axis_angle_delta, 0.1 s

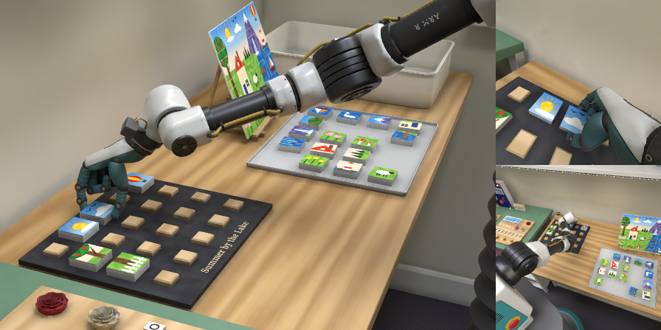R 380 -749 27, 26 9 -96, 34 -94 1, 31, tips 15 15 124, 15 78 126, 6 44 64, -11 42 57, -22 41 52. Base. Camera 1145 242 686, -69 -59 -42, -66 75 3

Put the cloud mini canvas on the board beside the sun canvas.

position: 0.0 0.0 0.0; rotation: -0.32 0.66 -0.68 0.1; gripper: 3.6; thumb: 0.0 -0.3 0.0; index: 0.0 0.3 0.0; middle: 0.0 0.0 0.0; ring: 0.0 0.0 0.0; little: 0.1 0.0 0.0
base: 0.0 0.0 0.0
